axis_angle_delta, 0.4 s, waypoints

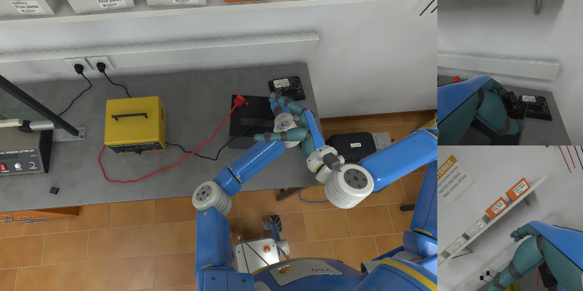R 490 48 574, 49 85 -18, 85 -52 -13, 96, tips 15 -12 123, 21 106 124, 4 106 125. L 675 -140 209, 31 -57 -76, -88 -47 0, 33, tips 16 -15 124, 15 -83 125, 7 -44 70. Base. Camera 262 197 1116, 31 -5 -95, -16 -99 0

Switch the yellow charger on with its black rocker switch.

right position: 0.0 0.0 0.0; thumb: 0.0 0.0 0.0; index: 0.0 0.0 0.0
left position: -1.2 2.2 2.5; gripper: 3.2; thumb: 0.0 0.0 0.0; index: 0.1 0.4 0.0; middle: 0.0 0.0 0.4
base: 0.0 0.0 0.0
